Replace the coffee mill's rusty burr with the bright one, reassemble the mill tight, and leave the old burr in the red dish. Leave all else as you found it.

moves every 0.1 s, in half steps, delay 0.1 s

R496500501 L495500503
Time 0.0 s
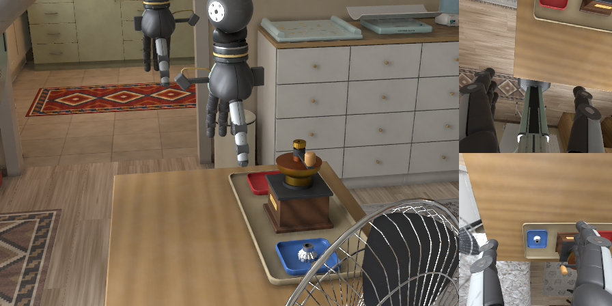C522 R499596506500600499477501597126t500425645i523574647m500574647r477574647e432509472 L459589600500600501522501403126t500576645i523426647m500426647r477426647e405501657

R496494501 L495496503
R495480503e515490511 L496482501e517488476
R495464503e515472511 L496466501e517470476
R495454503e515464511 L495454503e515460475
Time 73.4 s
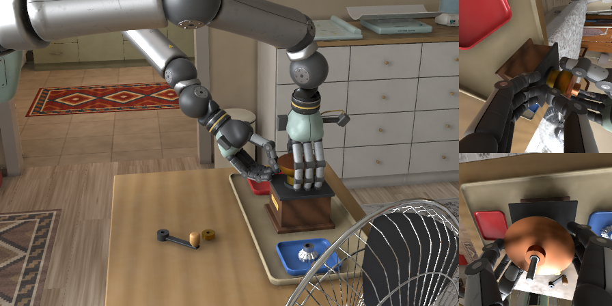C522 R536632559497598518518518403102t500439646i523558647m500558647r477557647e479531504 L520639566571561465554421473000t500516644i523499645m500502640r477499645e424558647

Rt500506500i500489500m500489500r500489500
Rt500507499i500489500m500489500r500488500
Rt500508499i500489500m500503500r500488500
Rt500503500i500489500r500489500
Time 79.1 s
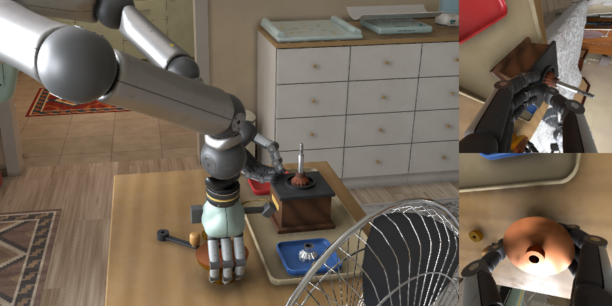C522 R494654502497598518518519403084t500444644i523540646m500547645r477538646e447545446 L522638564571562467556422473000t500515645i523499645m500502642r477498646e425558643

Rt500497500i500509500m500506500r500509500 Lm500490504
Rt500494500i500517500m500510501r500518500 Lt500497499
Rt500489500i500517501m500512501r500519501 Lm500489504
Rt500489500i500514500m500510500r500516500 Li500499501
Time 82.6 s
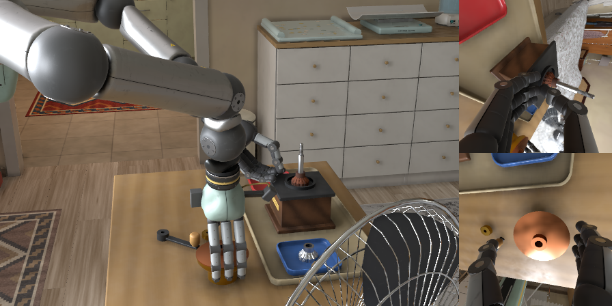C522 R494644502497598518518518403126t500425645i523573646m500573646r477573646e444544444 L522638564571562467556422473000t500516644i523499646m500502640r477498645e425558643

R500466500
R500482500
hold
hold
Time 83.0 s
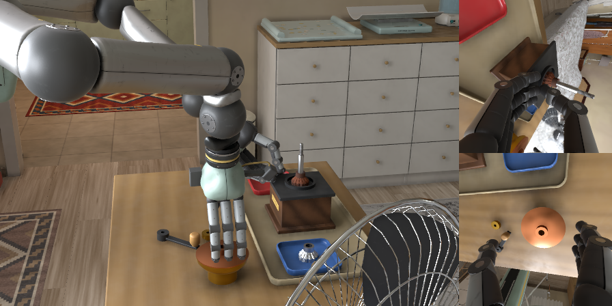C522 R494636502497598518518518403126t500425645i523573646m500573646r477573646e442543443 L522638564571562467556422473000t500516644i523499646m500502640r477498645e425558643

Lt500499499
hold
Lt500499500
hold
hold
hold
hold
Lt500498499
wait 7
Lt500498500
hold
hold
hold
hold
Rr500501500
Ri500506498r500507498
Rt500499500i500516493r500516492
Ri500521489m500501500r500519490
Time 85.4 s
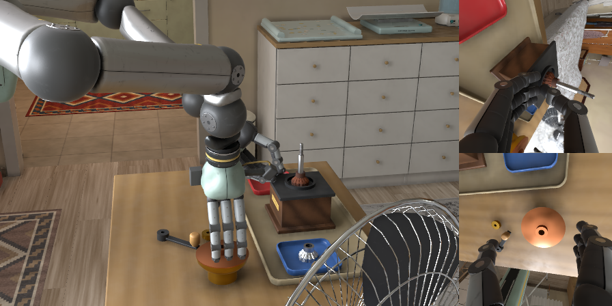C522 R494636502497598518518518403126t500425645i523576645m500573646r477577645e442543443 L522638564571562467556422473000t500516644i523499646m500502640r477498645e425558643

Ri500518489r500515491
Ri500513491r500513491
Ri500510492r500511492
Lm500488505
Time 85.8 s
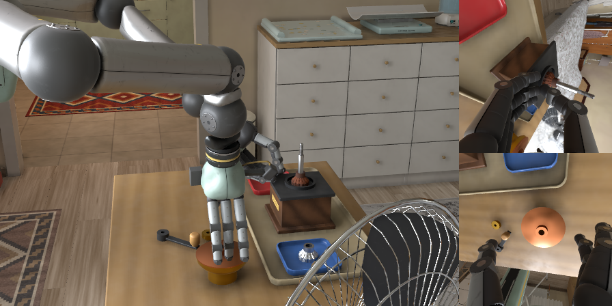C522 R494636502497598518518518403126t500424645i523597633m500574646r477596634e442543443 L522638564571562467556422473000t500516644i523499646m500502640r477498645e425558643

Lt500497499
R501500503500502500500t500503500m500496500
R504496508499506502500t500506500m500493500
R511488518497510501500t500509500m500490500
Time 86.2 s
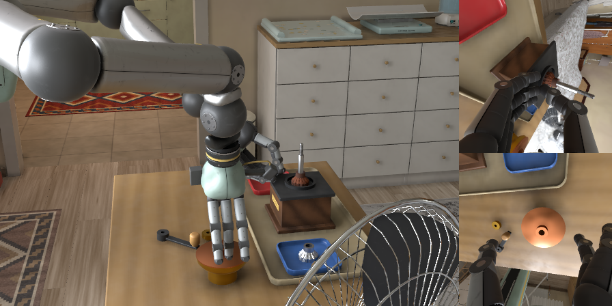C522 R494636502497598518516518403126t500426645i523602629m500572646r477602629e442543443 L522638564571562467556422473000t500516644i523499645m500502640r477498645e425558643

R521478530496518501500t500510500m500490500
R528468541495524503500t500510500m500490500 Lm500488506
R535462548494530504500t500508500m500490500
R539458553495534503500t500507499m500489500
